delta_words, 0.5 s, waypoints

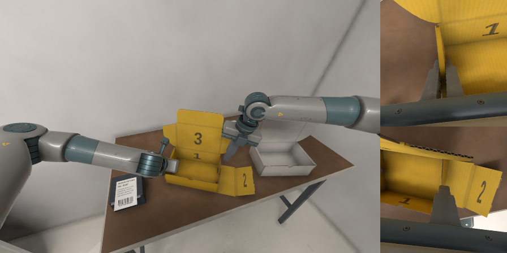R 154 481 409, -19 98 6, 96 20 -22, 0. L -89 575 454, 14 77 63, 98 0 -22, 9. Base. Camera 613, 0 61 79, 100 0 0

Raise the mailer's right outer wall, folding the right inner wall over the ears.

R right 125 down 27 near 40 tipaway 1 tipleft 8 open 1 L right 0 tipaway 0 close 1 B500500500
